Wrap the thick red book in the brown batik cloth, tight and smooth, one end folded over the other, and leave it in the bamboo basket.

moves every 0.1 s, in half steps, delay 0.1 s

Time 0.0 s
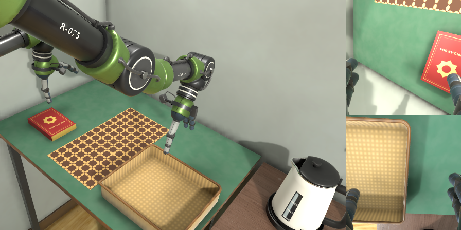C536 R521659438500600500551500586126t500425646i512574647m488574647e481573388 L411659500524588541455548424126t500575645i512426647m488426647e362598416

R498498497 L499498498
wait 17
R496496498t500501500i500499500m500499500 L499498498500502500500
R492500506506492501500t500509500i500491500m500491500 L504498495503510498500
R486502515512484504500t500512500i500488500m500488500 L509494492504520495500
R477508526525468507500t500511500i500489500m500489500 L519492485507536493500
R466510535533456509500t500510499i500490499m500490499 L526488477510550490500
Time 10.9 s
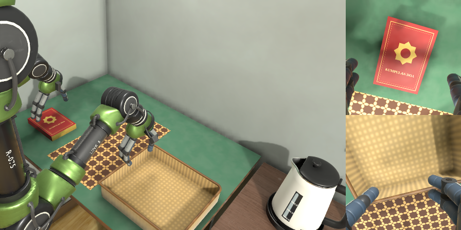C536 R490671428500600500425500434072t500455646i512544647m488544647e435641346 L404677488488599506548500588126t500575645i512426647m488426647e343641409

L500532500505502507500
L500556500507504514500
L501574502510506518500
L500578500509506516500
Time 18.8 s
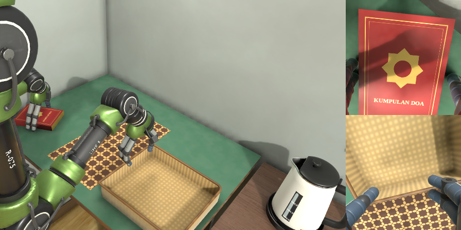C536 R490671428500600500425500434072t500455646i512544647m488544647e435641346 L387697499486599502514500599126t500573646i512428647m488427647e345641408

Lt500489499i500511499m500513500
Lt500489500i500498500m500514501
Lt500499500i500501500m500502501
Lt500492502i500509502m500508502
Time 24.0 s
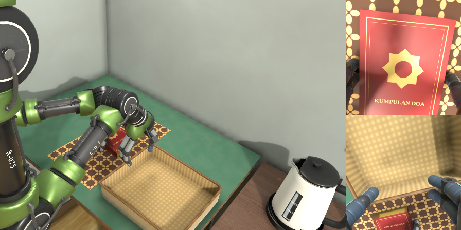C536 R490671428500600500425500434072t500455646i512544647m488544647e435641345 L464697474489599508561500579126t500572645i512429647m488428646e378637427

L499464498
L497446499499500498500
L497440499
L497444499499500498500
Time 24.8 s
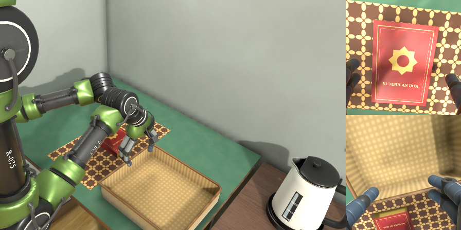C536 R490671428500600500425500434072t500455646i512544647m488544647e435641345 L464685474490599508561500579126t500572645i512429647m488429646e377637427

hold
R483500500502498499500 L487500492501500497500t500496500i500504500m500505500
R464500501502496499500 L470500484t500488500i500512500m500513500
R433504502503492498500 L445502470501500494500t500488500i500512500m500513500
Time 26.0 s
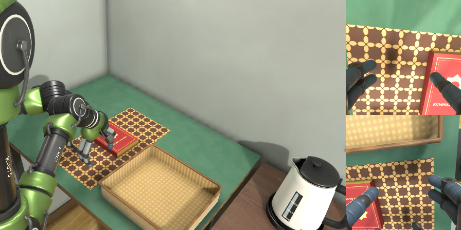C536 R457677431506600507437509423072t500455646i512544647m488544647e435640330 L435687458502600508562493578078t500548646i512452647m488453646e344641415

R477562499 L438504467t500494500i500505500m500505500
R492540498501498502500 L464502479t500501500i500501500m500499500
Lt500501500m500499500
Lm500499500
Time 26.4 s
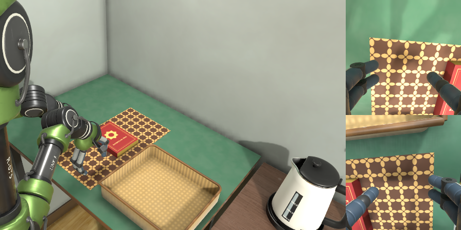C536 R453687431507599508438510422072t500455646i512544647m488544647e437639327 L426687453506599508561490578071t500544646i512456647m488456646e330639412

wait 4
R500498500
hold
hold
R499514496 L501514497
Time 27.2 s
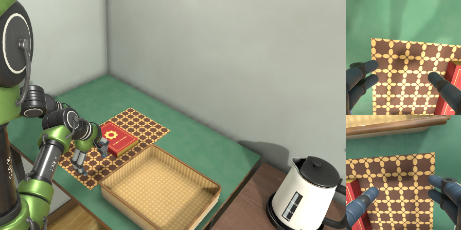C536 R453687431506600508439510422072t500455646i512544647m488544647e437639327 L426687453506600508561490578073t500545646i512456647m488456646e329639412

R497530492 L502530496
R498546489 L503546493
R496550491 L504552495
R501544497 L504544499
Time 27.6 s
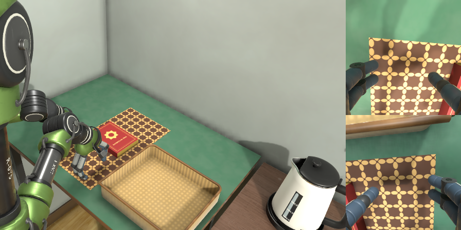C536 R453692430506600508439510422072t500455646i512544647m488544647e437639326 L426692453506600508561490578073t500545646i512456647m488456646e329639412

R504534502 L507534507
R510520510 L509518513
R513512515 L512512518i500501500
R518512522m500499500 L516512523
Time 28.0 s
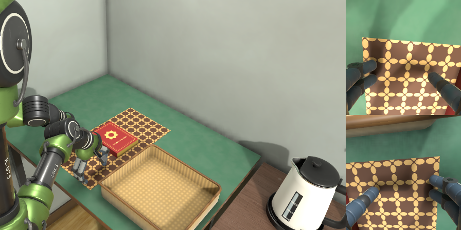C536 R453696431506600507439509421074t500455646i512546646m488546646e436639327 L427696453505600507562491578076t500545646i512453646m488453646e331639412

R520512525i500497500m500497500 L518512526i500505501m500504501
R523512526i500494501m500494501 L521510527i500508501m500508501
R523510526i500490501m500490501 L521510527i500512501m500512502
R519510524i500486501m500486501 L516510523i500515501m500514501
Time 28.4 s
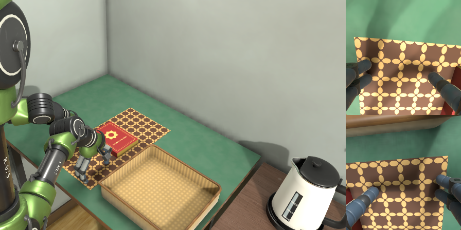C536 R455696433504600506439507421083t500455646i512555646m488554646e436640330 L429696456504600506562493578082t500545646i512446646m488447646e334640412

Ri500483501m500484501 L511510516i500517501m500515501
Ri500481501m500482501 Li500516501m500518501
Ri500481501m500481501 Li500517501m500519501
Ri500480500m500481500 Li500518500m500519500
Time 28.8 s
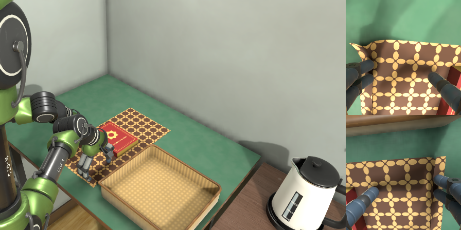C536 R456696435504600506439507421079t500455646i512551646m488551646e436640333 L430696457504600506562493578079t500545646i512450646m488449646e336640413

Ri500481500m500482500 Li500517500m500518500
Ri500483500m500484500 Li500516500m500516500
Ri500483500 Li500515500
Ri500482500m500494500 Li500516500m500508500
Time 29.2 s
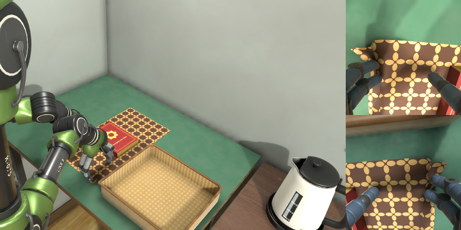C536 R457696435505600506439507421071t500455646i512547646m488538647e436640333 L431696457504600506562493578071t500545646i512454646m488461647e336640413

Ri500482500m500496500 Lm500506500
Rm500498500 Lm500504500
Rm500499500 Lm500502500
Ri500483500m500501500 Lm500501500
Ri500482500m500502500 Lm500500499
R506508505t500505494i500493501m500500493 L503508508t500495494i500506500m500501493
R504500502i500498500m500500493 L501500504i500502500m500500493
R502496499t500505493i500499500m500500493 L498494501t500495493i500501500m500500493
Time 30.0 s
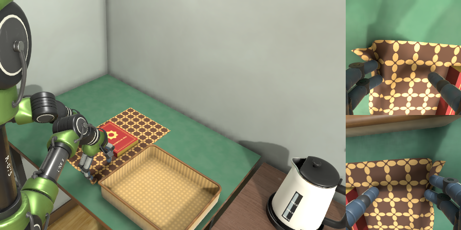C536 R457696435505600506438508422069t500456645i512546646m488538645e436640333 L431696457504600506561492579069t500544645i512455646m488463645e336640413

R498498494t500504493i500499500m500499493 L496496498t500496493i500501500m500501493
R494502492t500504493m500497493 L494500495t500496493m500503493
R492506488t500505493m500496493 L490506490t500496493m500504493
R492508488t500505494i500501500m500496495 L492508488t500495494m500504495
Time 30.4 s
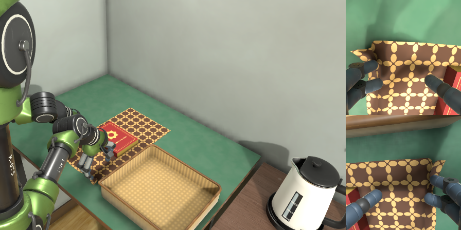C536 R457696435506600507438509422061t500463635i512546646m488535636e436640331 L431696458505600507561491578060t500537636i512455646m488465635e335640412

R492512488t500505496m500496497 L492510488t500495496m500504497
R493514490t500505498m500496499 L493512490t500495498m500504499
R493516490t500504499m500496499 L492516488t500496499i500495501m500505500
R493518490t500505500m500495500 L492518488t500495500m500505500
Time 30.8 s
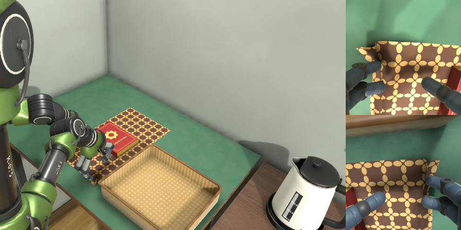C536 R456696434506600508439510422049t500469630i512540645m488530631e436639330 L430696456505600508562490578049t500532630i512461645m488470631e334640412

R492520488t500505500m500495500 L490520490t500495500m500505500
R492522488t500505500m500495500 L490520490t500495500m500505500
R492522488t500505500m500495500 L490522490t500495500m500505500
R492522488t500505500m500495500 L490522490t500495500m500505500
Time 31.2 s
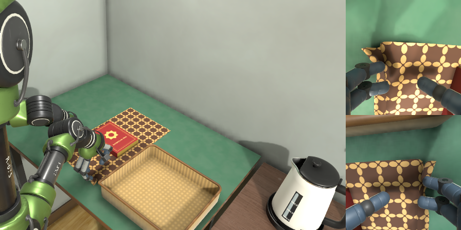C536 R455697433506600507439509421038t500474629i512535643m488525631e436639329 L429697455505600508562491578038t500526630i512466643m488476631e333639412

R491522487499502503500t500505500m500495500 L490522490497498499500t500495500m500505500
R491522487496502505500t500505500m500495500 L490522490494498502500t500495500m500505500
R491522487495502506500t500505500m500495500 L489522488492498503500t500495500m500505500
R491522487495502506500t500505500i500518505m500495500 L489520488492500503500t500495500m500505500
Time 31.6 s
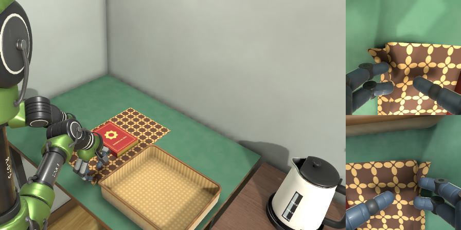C536 R454698431505600506439508421026t500480629i512528642m488519631e436639328 L428698454504600507562492578026t500520630i512472642m488481631e332639412

R491520487495500506500t500505500m500495500 L489520488491500504500t500495500m500505500
R491520487495500506500t500505500m500495500 L491518487491500504500t500495500m500505500
R492520488495502506500t500505500m500495500 L492518488493498505500t500495500m500505500
R493518490496502505500t500505500m500495500 L493518490495498503500t500495500m500505500
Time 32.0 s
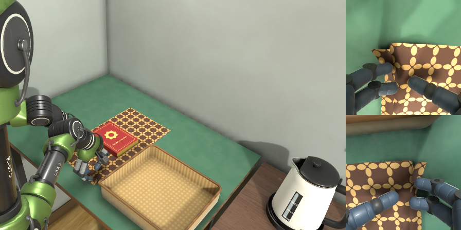C536 R453698430502600502439503421015t500486629i512523641m488514631e436639329 L427698453501600502562497578015t500514630i512477641m488487631e333639412

Rt500505500m500495500 Lt500495500m500505500
Rt500505500m500495500 Lt500495500m500505500
Rt500505500m500495500 Lt500495500m500505500
Rt500505500m500495500 Lt500495500m500505500
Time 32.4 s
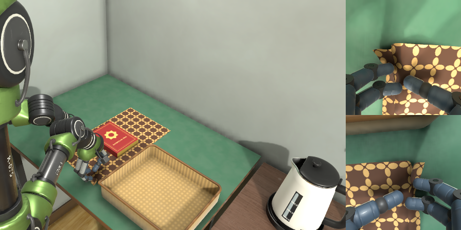C536 R453698430501600500439500421006t500492629i512522641m488508631e436640330 L427699452499600501562500578006t500508630i512479641m488493631e334640412

Rt500505500m500495500 Lt500495500m500505500
Rt500504500m500495500 Lt500499499i500482501m500501499
Rt500502498i500516500m500498498 Lt500496497i500487499m500504497
Rt500505496i500512498m500495496 Lt500493495i500490499m500506496
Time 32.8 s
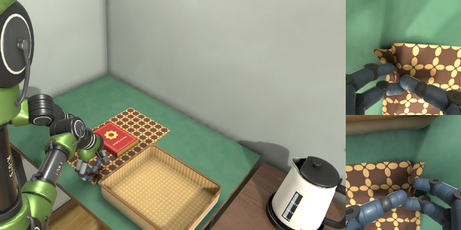C536 R453698430501600500439500421000t500496630i512522641m488504632e436640330 L426699452499600501562500578000t500504630i512479640m488496632e334640412

Rt500508494i500509498m500493495 Lt500489494i500497491m500510496
Rt500510494i500502491m500490495
Ri500502493m500490496
Rt500507496
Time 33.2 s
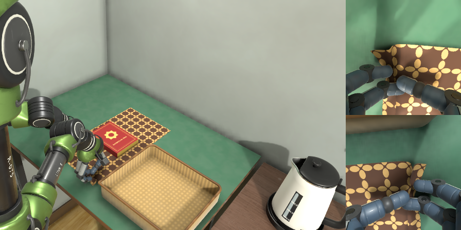C536 R452700429500600500439500421000t500500628i512523634m488504631e436640329 L426701452499600500562500579000t500500627i512477631m488497631e333640412

Li500499500m500509495
hold
Ri500501500
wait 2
R501484502 L501484502
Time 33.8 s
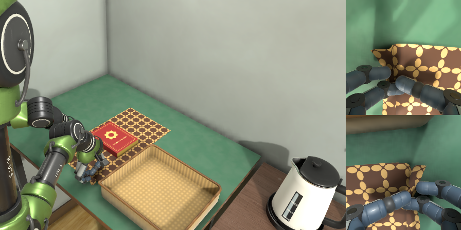C536 R452700429500600500438500421000t500501628i512524629m488503631e436639329 L426701451500600500562500579000t500499627i512476629m488497631e333640412

R503468505 L503468505
R505464507 L505466507
hold
hold
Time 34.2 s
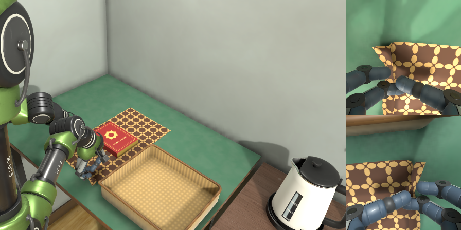C536 R453696430500600501438500421000t500501628i512524629m488503631e436639329 L426697452500600500562500579000t500499627i512476629m488497631e333640412

Rt500500497i500501500m500496496
Rt500496500i500505501m500500498 Lt500502499i500496501m500502497
R499496498t500493503i500506503m500503501 L499494498t500506502i500495503m500498500
R499488498t500480512i500509510m500515508 L499488498t500520511i500493507m500484509
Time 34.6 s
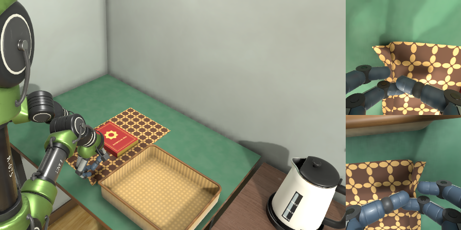C536 R453696430500600500438500421000t500498627i512527629m488503630e436640330 L427696452500600500562500579000t500501628i512474629m488497631e334640412

R499478498t500465516i500512514m500532515 L499478498t500534515i500489513m500471513
R499468498t500462514i500512514m500538514 L499468498t500538514i500488513m500467513
R500464500503500498500t500472507i500508508m500528508 L500460500503500498500i500492509m500473507
R501460502508500494500i500505504m500516502 L501458502508500494500t500516503i500493505m500482503
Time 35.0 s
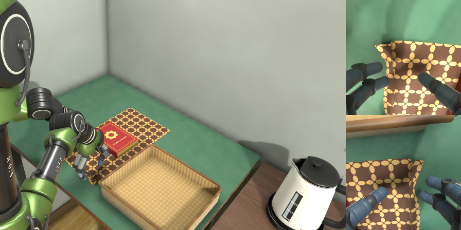C536 R453692430500600500438500421058t500463644i512541644m488535646e436640330 L427692452500600500562500579054t500535643i512461643m488468645e334640412

R502464503510500490500m500506500 L502460503510500490500m500491501
R502470503512500489500m500502500 L502468503512500489500t500503501
R501480502509500492500 L501478502510500490500
R501488502
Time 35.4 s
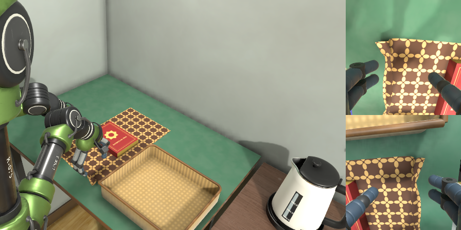C536 R453687431505600506439508421073t500454645i512545647m488544647e436639328 L427686453505600506562493578073t500546645i512456646m488456646e332639412

R500494500503500498500
hold
hold
hold
hold
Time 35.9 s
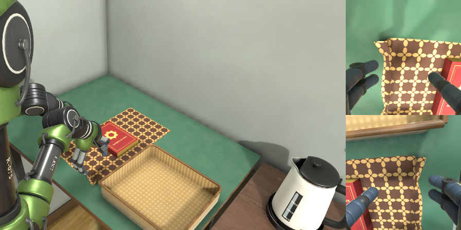C536 R454686431506599508439510422074t500454645i512545647m488545647e436639327 L427686453506599508561490578073t500546645i512456646m488456646e330639412

hold
R501502497
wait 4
R499506488498500501500t500509490i500492490m500492490 L488506496498500501500t500492490i500509489m500508489
R499514477495500503500t500513484i500488485m500488485 L477514491495500503500t500488484i500512484m500512484
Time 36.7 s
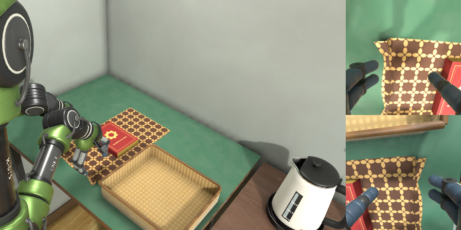C536 R454686431506599508439510422073t500454645i512544647m488544646e436639326 L427686453506599508561490578072t500545645i512456646m488456646e330639412

R497520463493500505500t500512486i500489486m500489486 L465522488495500506500t500488486i500511486m500511486
R497524456492500506500t500502500i500500499m500500499 L459526487493500507500t500497499i500499500m500501500
R495526455492500506500t500501498i500499497m500499497 L457528486493500507500t500498497i500501498m500501498
R495528455492500506500t500502498i500499499m500499499 L457528486492500506500t500498499i500501499m500501499
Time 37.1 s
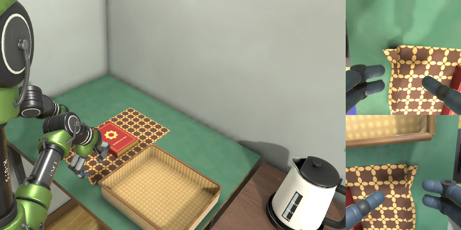C536 R453689425504600504438506421051t500466634i512534635m488534635e436638323 L422689452503600505562494578050t500534633i512466634m488467634e327638411

R496530459493500505500t500507495i500494497m500494497 L461530486492500506500t500493496i500506496m500505496
R497534468495500506500t500501498i500499498m500499498 L468532488t500499498i500501498m500500498
R499536477t500502498i500497498m500497498 L480536492t500500499i500500499m500500499
R499538488t500498500i500501499m500501499 L488538496498500501500t500503499
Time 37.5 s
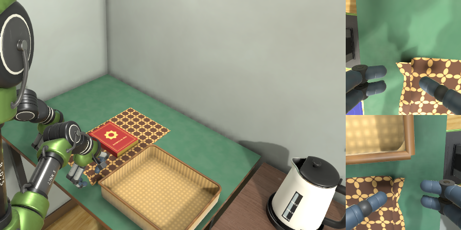C536 R453694419500600501438501421043t500470630i512530632m488530631e435637319 L416694450500600501562499579043t500530630i512470631m488470631e324637409

R499536496 L496536498
R499534498 L497534499t500501500
R500522500 L500524500
hold
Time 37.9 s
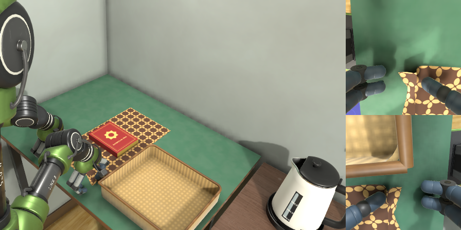C536 R453700418500600500438500421045t500468630i512531631m488531631e434636319 L415700449500600500562500579046t500532629i512469631m488470631e323637408

hold
hold
Rt500499500
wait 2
R500502500t500500501i500499500m500499500 Lt500499500i500501500m500501500
R501502502t500504501i500495500m500495500 L501500502t500495500i500505500m500505500
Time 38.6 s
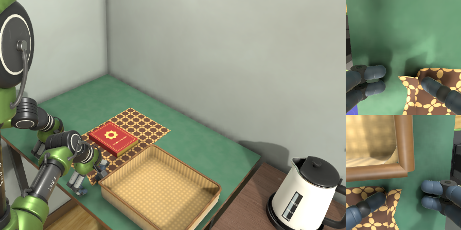C536 R453701418500600500438500421045t500468629i512531631m488531631e434636319 L415701449500600500562500579046t500532629i512469631m488470631e323637408

R503502505 L503500505
R505502507t500505500i500495500m500495500 L505500507t500495500i500505500m500505500
R505502507t500505500i500495500m500495500 L506500508t500495500i500505500m500505500
R505502507t500505500i500495500m500495500 L506500508t500495500i500505500m500505500
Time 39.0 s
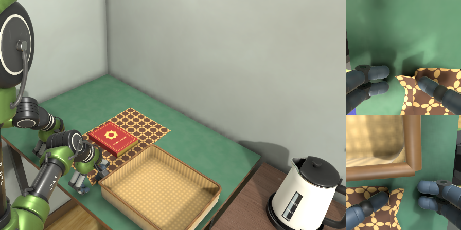C536 R453701419500600501438500421036t500473629i512526631m488526631e434637319 L416701450500600500562500579036t500527629i512474631m488475631e324637408

R506502508t500505500i500495500m500495500 L506500508t500495500i500505500m500505500
R506502508t500505500i500495500m500495500 L506500508t500495500i500505500m500505500
R506502508t500504501i500495500m500495500 L506500508t500495500i500505500m500505500
R505500507t500504501i500495500m500495500 L506500508t500495500i500505500m500505500
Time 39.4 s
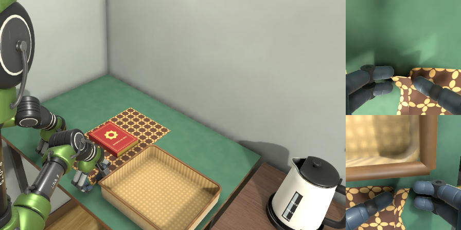C536 R455701420500600500438500421024t500479629i512520631m488520631e434637321 L417701452500600500562500579024t500521629i512480631m488480631e325637408

R505500507t500504501i500495500m500495500 L506500508t500495500i500505500m500505500
R506500508t500504501i500495500m500495500 L506498508t500496501i500505500m500505500
R506502508t500505500i500495500m500495500 L506498508t500496501i500505500m500505500
R505502507t500505500i500495500m500495500 Lt500495500i500505500m500505500
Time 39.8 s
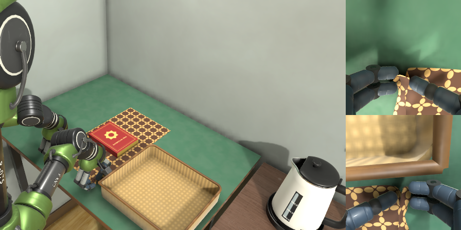C536 R455701422500600500438500421013t500484629i512514631m488514631e434638322 L418701453500600500562500579012t500515629i512486631m488486631e327638408

Rt500505501i500495500m500495500 L502500503t500495500i500505500m500505500
R501500502t500504501i500495500m500495500 Lt500495500i500505500m500505500
Rt500504501i500495500m500495500 Lt500495500i500505500m500505500
Rt500505500i500495500m500495500 Lt500495500i500505500m500505500
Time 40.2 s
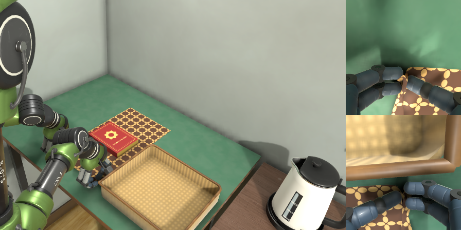C536 R456701423500600500438500421002t500490630i512509631m488509631e434638323 L418701454500600500562500579001t500510630i512491631m488492631e327638408

Rt500505500i500495500m500495500 Lt500495500i500505500m500505500
Rt500505500i500494500m500495500 Lt500495500i500505500m500505500
Rt500501499i500499499m500499499 L499500498t500499499i500501499m500501499
Rt500505497i500496497m500496497 Lt500495496i500504497m500504497
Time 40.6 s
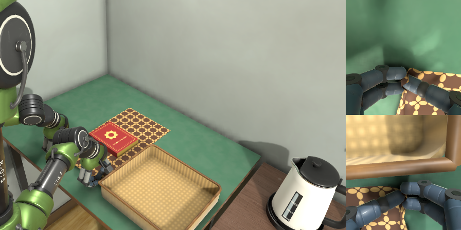C536 R456701423500600500438500421000t500493630i512505632m488505632e434638323 L419701454500600500562500579000t500507631i512495632m488495632e327638409

Rt500508495i500494496m500494496 Lt500492495i500506496m500507496
Rt500510494i500492496m500492496 Lt500490493i500508495m500508495
Rm500493496 Lt500490494
L499500498i500507496
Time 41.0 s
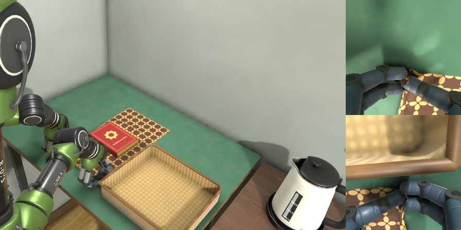C536 R456701423500600500438500421000t500493629i512504631m488504631e434638323 L419701454500600500562500579000t500506630i512496631m488495631e328638409

Lm500508496
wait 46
R500486500 L500486500
R502472503 L502470503
R505458507 L503456505
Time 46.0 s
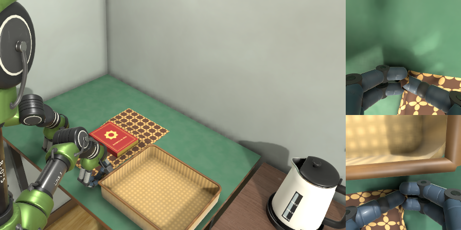C536 R456701423500600500438500421000t500493630i512504631m488504631e434638323 L419701454500600500562500579000t500506630i512496631m488495631e328638409

R505454507 L505454507
R503466505 L503466505
hold
hold
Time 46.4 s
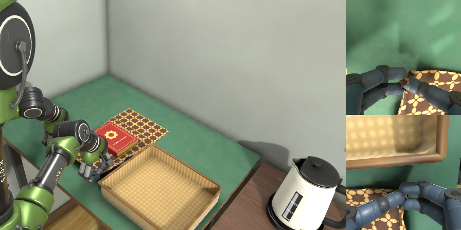C536 R457694424500600500438500421000t500493630i512504631m488504631e434638324 L419694455500600500562500579000t500506630i512496631m488495631e328638409

hold
hold
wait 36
R505484504 L503486505
R511466512 L509470513
